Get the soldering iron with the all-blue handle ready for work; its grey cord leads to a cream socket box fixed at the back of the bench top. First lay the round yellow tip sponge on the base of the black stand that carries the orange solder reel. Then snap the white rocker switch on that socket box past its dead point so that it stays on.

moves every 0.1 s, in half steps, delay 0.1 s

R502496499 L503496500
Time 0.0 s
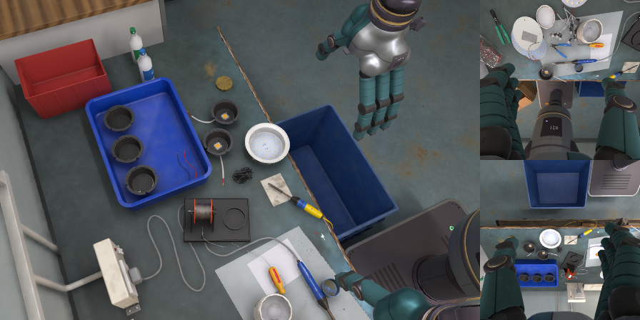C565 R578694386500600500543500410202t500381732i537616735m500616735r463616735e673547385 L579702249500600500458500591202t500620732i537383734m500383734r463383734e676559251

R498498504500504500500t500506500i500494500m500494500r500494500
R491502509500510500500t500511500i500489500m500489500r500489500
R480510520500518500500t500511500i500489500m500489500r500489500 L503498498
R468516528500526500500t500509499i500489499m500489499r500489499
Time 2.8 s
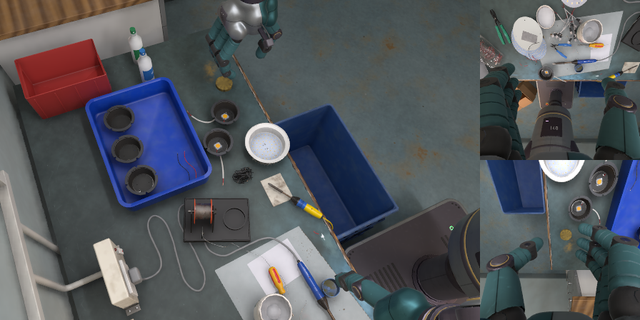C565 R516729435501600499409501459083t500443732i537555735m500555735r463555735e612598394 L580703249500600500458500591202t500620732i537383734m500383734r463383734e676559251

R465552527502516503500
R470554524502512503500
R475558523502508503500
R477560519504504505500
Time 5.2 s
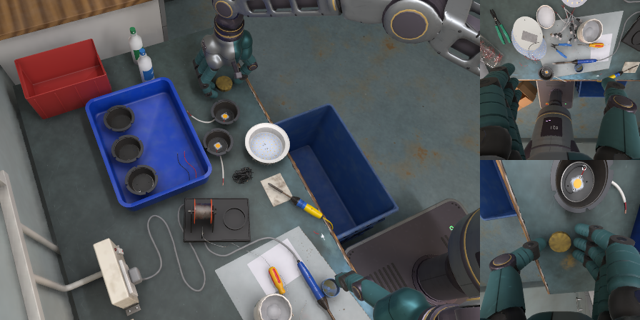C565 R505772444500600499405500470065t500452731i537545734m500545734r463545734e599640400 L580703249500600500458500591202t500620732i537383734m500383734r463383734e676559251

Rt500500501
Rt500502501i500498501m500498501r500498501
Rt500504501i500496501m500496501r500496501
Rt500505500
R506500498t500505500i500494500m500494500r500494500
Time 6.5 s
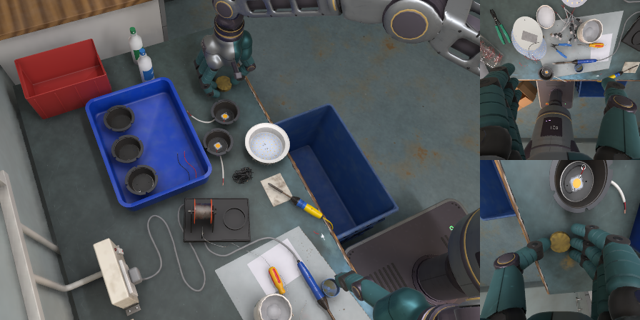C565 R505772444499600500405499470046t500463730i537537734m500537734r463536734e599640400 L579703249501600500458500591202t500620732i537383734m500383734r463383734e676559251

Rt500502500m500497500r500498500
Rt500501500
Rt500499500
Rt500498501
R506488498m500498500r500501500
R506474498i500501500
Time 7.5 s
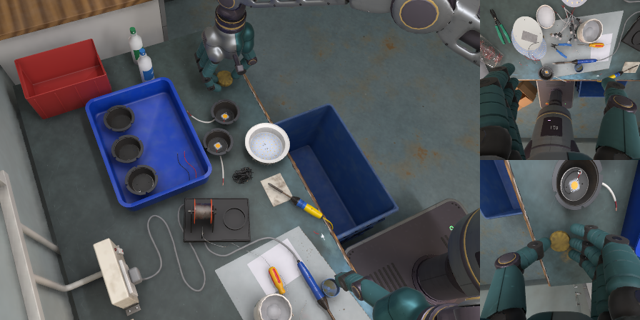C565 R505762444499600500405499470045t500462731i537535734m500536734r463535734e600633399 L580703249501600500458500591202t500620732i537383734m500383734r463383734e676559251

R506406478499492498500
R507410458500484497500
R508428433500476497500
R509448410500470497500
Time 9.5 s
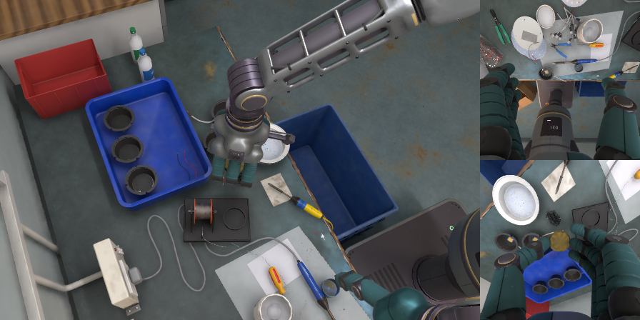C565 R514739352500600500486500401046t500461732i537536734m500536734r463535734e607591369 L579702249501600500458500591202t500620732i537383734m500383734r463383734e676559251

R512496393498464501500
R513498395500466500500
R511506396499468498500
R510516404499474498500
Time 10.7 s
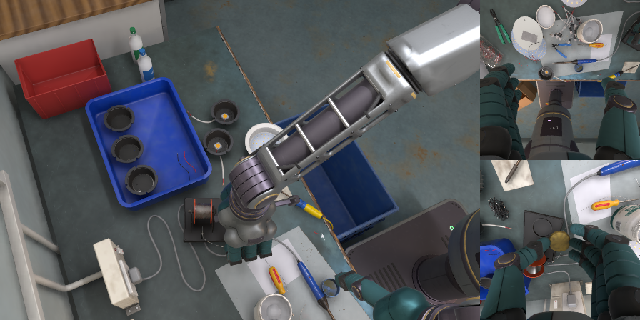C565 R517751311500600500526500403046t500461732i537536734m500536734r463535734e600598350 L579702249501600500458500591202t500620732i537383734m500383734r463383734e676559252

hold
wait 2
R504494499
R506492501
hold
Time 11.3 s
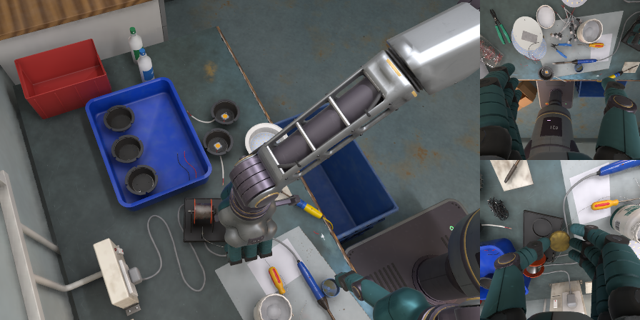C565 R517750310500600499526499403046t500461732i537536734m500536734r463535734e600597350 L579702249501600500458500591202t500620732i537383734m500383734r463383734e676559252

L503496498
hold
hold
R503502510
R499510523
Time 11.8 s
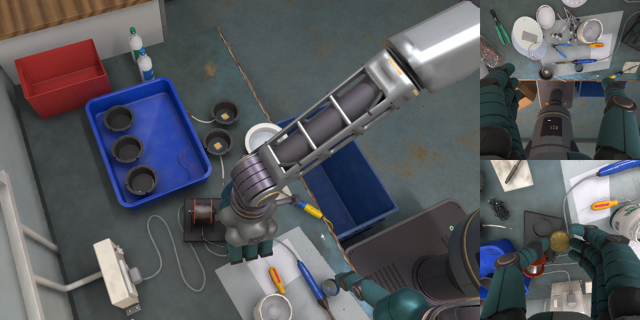C565 R518750311500600499526499403046t500461732i537536734m500536734r463535734e600597350 L579702249501600500458500591202t500620732i537383734m500383734r463383734e676559252

R499518540501498502500
R498524546
R498526548
R498528546
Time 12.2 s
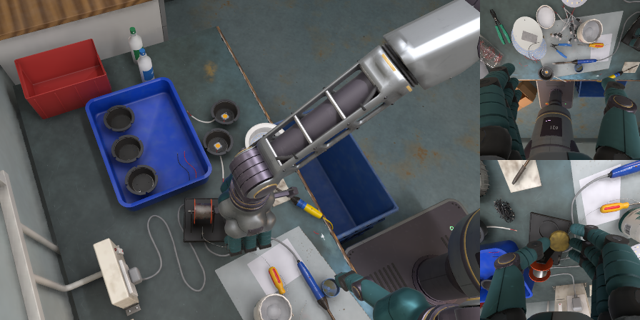C565 R517754317500600500527500404046t500461732i537536734m500536734r463535734e600599353 L579702249501600500458500591202t500620732i537383734m500383734r463383734e676559252

R497528534
R501528522502500499500
R501526509
R502524503
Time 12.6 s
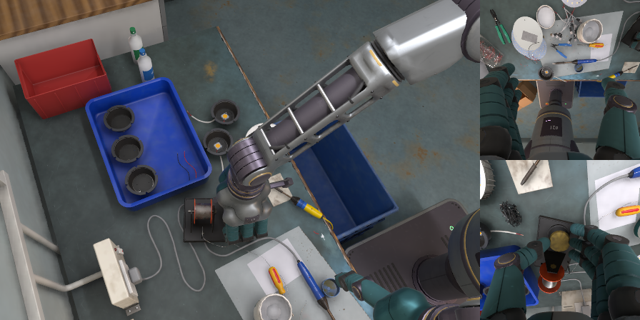C565 R516761325500600500527500404046t500461732i537536734m500536734r463535734e598603357 L580702249500600500458500591202t500620732i537383734m500383734r463383734e676559251

R501520502
R502516499
hold
hold
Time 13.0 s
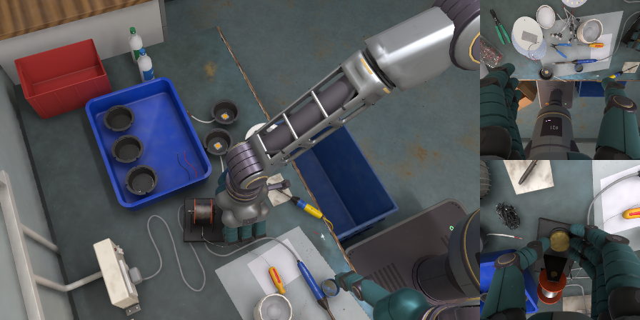C565 R516766325501600500527500404046t500461732i537536734m500536734r463535734e596606356 L579702249500600500458500591202t500620732i537383734m500383734r463383734e676559251

R503494500t500498500i500503500m500502500r500503500
Rt500494500i500507500m500507500r500507500
Rt500491500i500509500m500510500r500510500
Rt500492500i500508500
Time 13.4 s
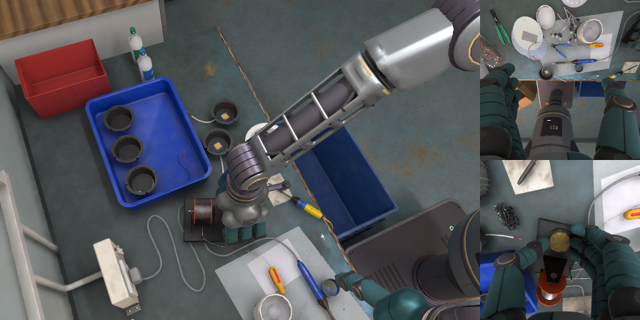C565 R516766325500600500527500404050t500460732i537538734m500538734r463537734e596606356 L580702249501600500458500591202t500620732i537383734m500383734r463383734e676559251

hold
hold
hold
hold
hold
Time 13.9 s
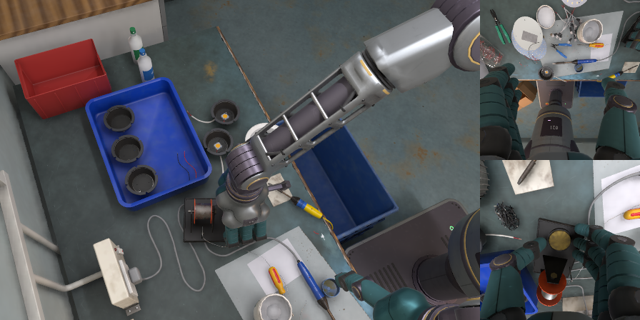C565 R516766325500600500527500404066t500452732i537546734m500546734r463545734e596606356 L579702249501600500458500591202t500620732i537383734m500383734r463383734e676559251

R502480499
R502462499
R502434499
R503416498501500502500
R492402496501496504500
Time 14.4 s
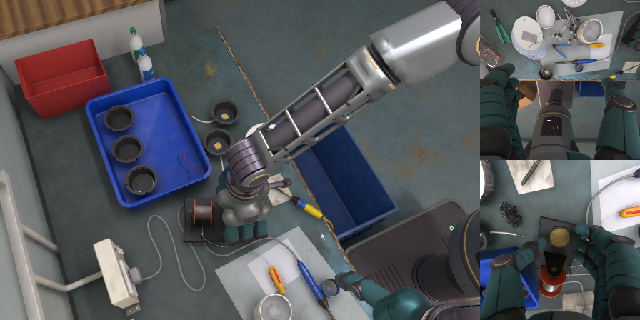C565 R516760326500600500527500404066t500452732i537546734m500546734r463545734e598602357 L579702249501600500458500591202t500620732i537383734m500383734r463383734e676559251

R481404494500490507500
R464414494501482514500
R451430493500476520500
R444448494499472523500
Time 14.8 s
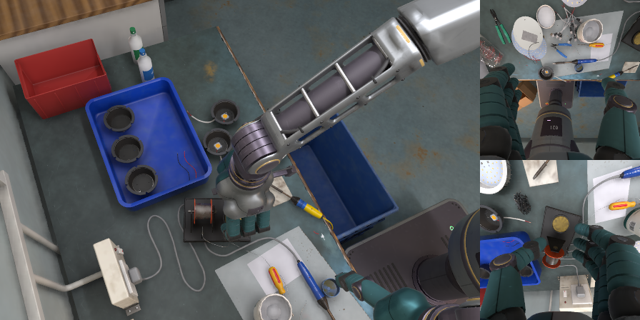C565 R512742325493600500533502406066t500452732i537546734m500546734r463545734e604592358 L580702249501600500458500591202t500620732i537383734m500383734r463383734e676559251

R439462494500470524500
R441472493501470526500
R441476493500472527500
R443476492498472528500
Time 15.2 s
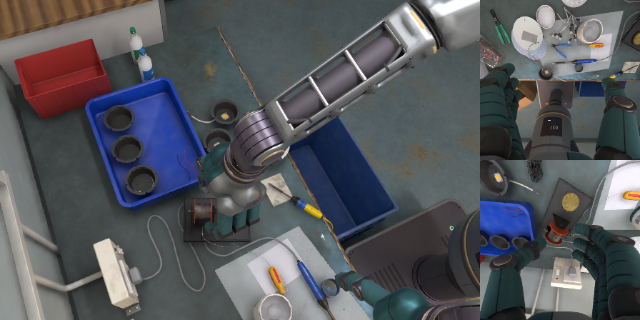C565 R499734323478597498551509414066t500452732i537546734m500546734r463545734e607589360 L579702249501600500458500591202t500620732i537383734m500383734r463383734e676559251

R441476493498472528500
R441476493498472528500
R439478494498472528500
R439478494498470528500
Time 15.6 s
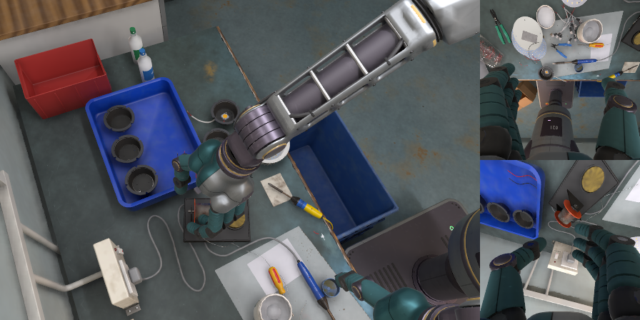C565 R486730322462592491564519426066t500452732i537546734m500546734r463545734e607589364 L580702249501600500458500591202t500620732i537383734m500383734r463383734e676559251

R439478494498470528500
R436484497498470528500
R434494493497472527500
R432512495498476524500
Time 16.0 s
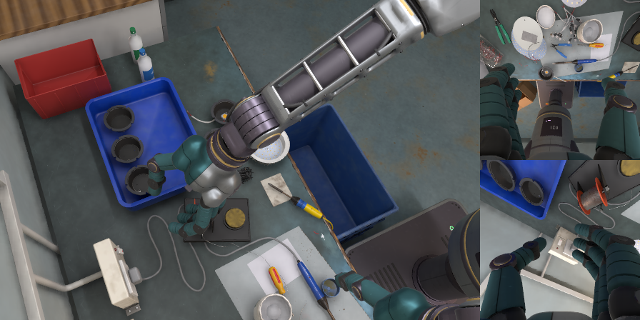C565 R472727320449584482574532441066t500452732i537546734m500546734r463545734e606594371 L580702249500600500458500591202t500620732i537383734m500383734r463383734e676559251

R432528495497480520500
R442544495498488514500
R455552496497494510500
R463554492
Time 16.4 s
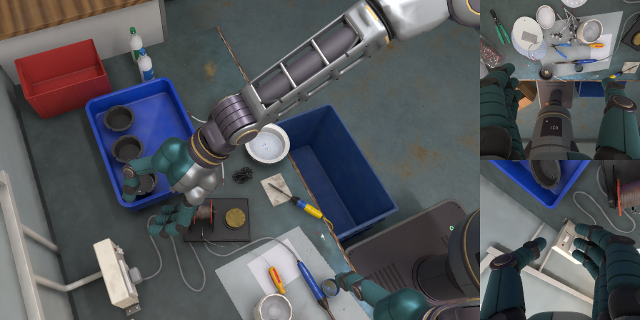C565 R458732319444578474578540452066t500452732i537546734m500546734r463545734e599609378 L579702249500600500458500591202t500620732i537383734m500383734r463383734e677559251

R468554496
R472548495
R480536497
R490518500
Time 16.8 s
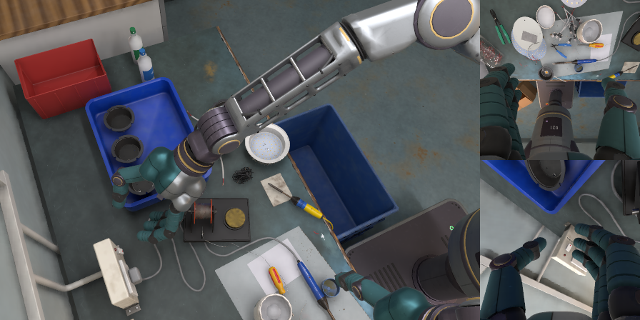C565 R451743318443577472578541452066t500452732i537546734m500546734r463545734e594623377 L579702249500600500458500591202t500620732i537383734m500383734r463383734e677559251

hold
hold
hold
hold
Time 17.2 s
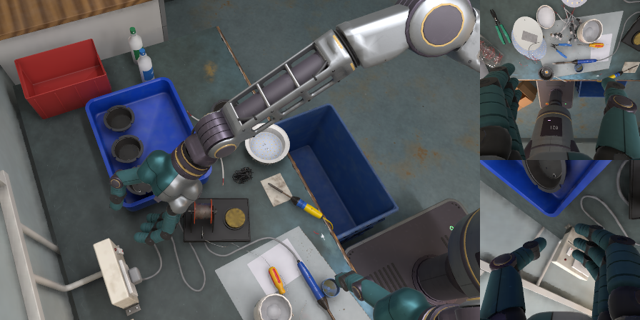C565 R449746318442576472577541452066t500452732i537546734m500546734r463545734e593626377 L580702249500600500458500591202t500620732i537383734m500383734r463383734e677559251

hold
R503496498
R502494496
hold
hold
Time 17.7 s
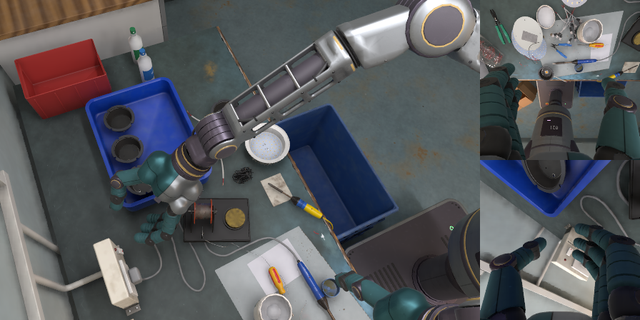C565 R449746318442576472577542452066t500452732i537546734m500546734r463545734e593626376 L579702249501600500458500591202t500620732i537383734m500383734r463383734e676559251

hold
R495502494
R486510488
R479518481
R474520481500502500500
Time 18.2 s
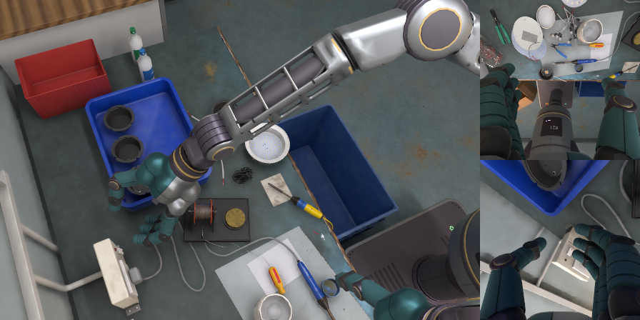C565 R448747317442577472577541452066t500452732i537546734m500546734r463545734e592628375 L580702249500600500458500591202t500620732i537383734m500383734r463383734e676559251

R477512482
R481504487
R487496492
R491496494
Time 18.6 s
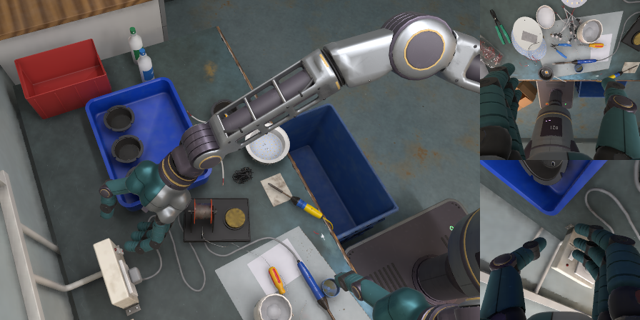C565 R442751314443577472578540451066t500452732i537546734m500546734r463545734e589636371 L579702249500600500458500591202t500620732i537383734m500383734r463383734e677559251

R490494493
R488494494
R494494495r500499500
hold
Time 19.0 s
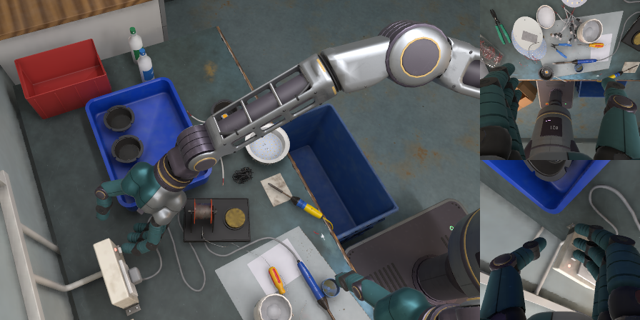C565 R440751313443577473578541452066t500452732i537546734m500546734r463548734e588639369 L580702249500600500458500591202t500620732i537383734m500383734r463383734e677559251

hold
R513492501r500496500
R527486507r500495501
R539460516
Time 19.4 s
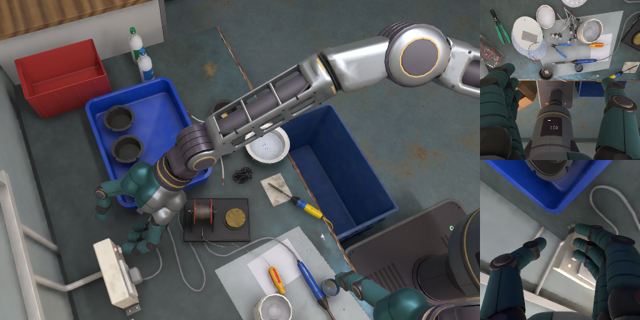C565 R441751313442577472578541452066t500452732i537546734m500546734r463547734e589639370 L579702249501600500458500591202t500620732i537383734m500383734r463383734e676559251

R543428518r500500501
R543400518r500501499
R544392517r500502499
R547394521
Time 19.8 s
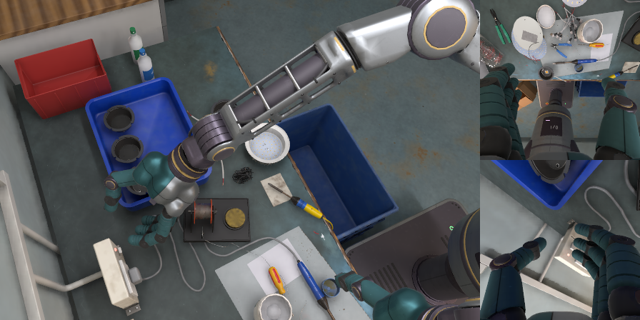C565 R448740316440575473576542451066t500452732i537546734m500546734r463545735e594622375 L580702249501600500458500591202t500620732i537383734m500383734r463383734e676559251

R554398523r500501500
R562408524
R563416526
R551436520
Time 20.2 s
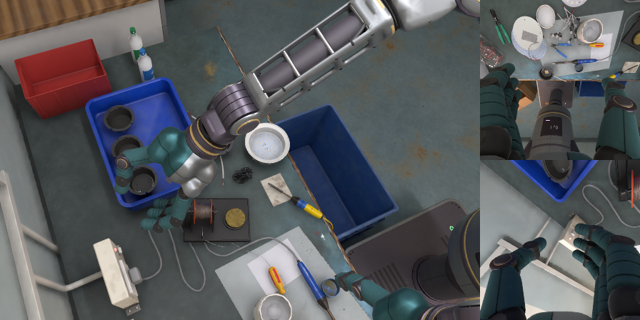C565 R458720321440576473576543451066t500452732i537546734m500546734r463546734e604602381 L579702249501600500458500591202t500620732i537383734m500383734r463383734e676559251

R535456514
R520478503
hold
hold
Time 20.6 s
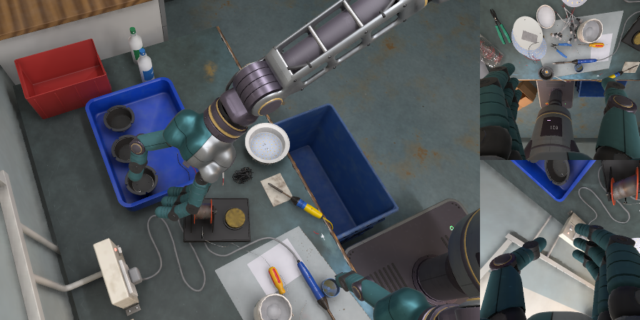C565 R466711325441576473576542451066t500452732i537546734m500546734r463546734e610593385 L580702249501600500458500591202t500620732i537383734m500383734r463383734e676559251

hold
hold
hold
hold
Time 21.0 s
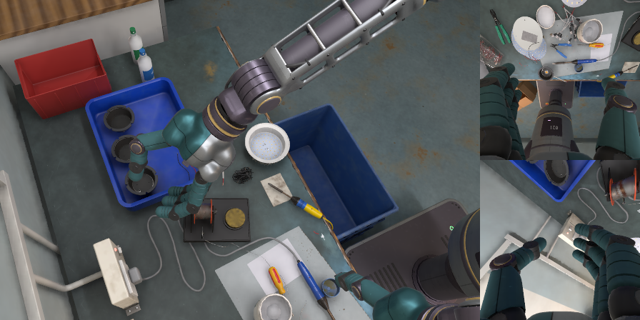C565 R466711325442577473577541451066t500452732i537546734m500546734r463546734e610594385 L579702249501600500458500591202t500620732i537383734m500383734r463383734e676559251

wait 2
R505494496
hold
R503494498
hold
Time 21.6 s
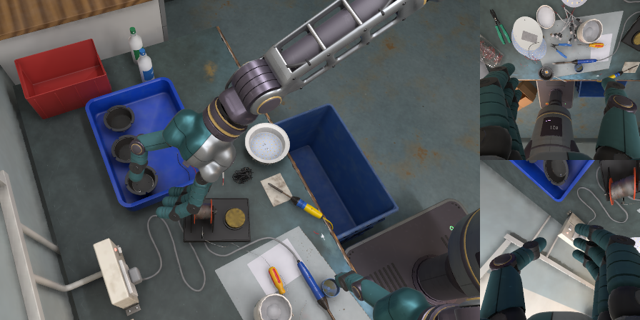C565 R466711324442577473577541451066t500452732i537546734m500546734r463546734e610594385 L579702249501600500458500591202t500620732i537383734m500383734r463383734e676559251

hold
hold
hold
hold
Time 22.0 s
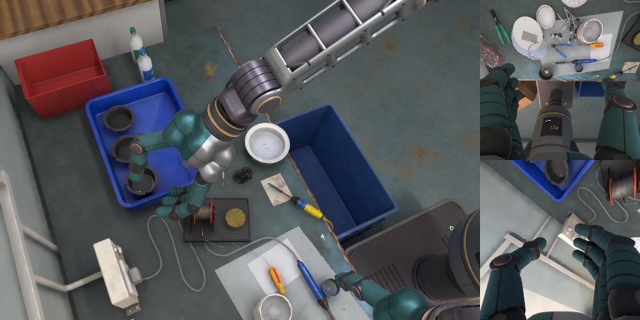C565 R466711324442577473577541451066t500452732i537546734m500546734r463546734e610594385 L579702249501600500458500591202t500620732i537383734m500383734r463383734e676559251

hold
hold
hold
hold
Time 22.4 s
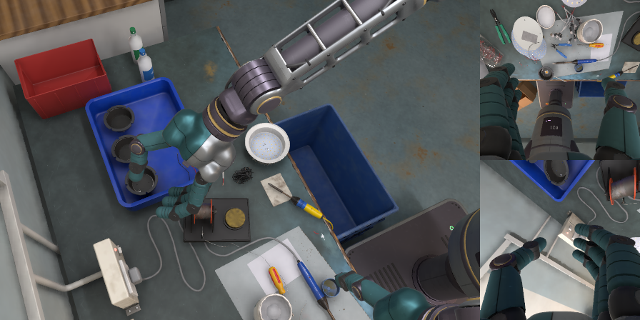C565 R466711324442577473577541451066t500452732i537546734m500546734r463546734e610594385 L579702249501600500458500591202t500620732i537383734m500383734r463383734e676559251

done
